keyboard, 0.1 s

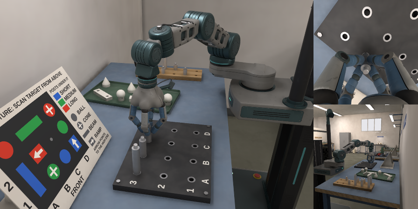R -30 500 762, 0 100 -1, -16 -1 -99, 16, tips 0 -17 157, 17 0 157, 0 18 157, -18 0 157. Base. Camera 571, 0 47 88, 100 0 0

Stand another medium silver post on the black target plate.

> thumb 0 -3 1 index 4 0 1 middle 0 4 1 ring -4 0 1
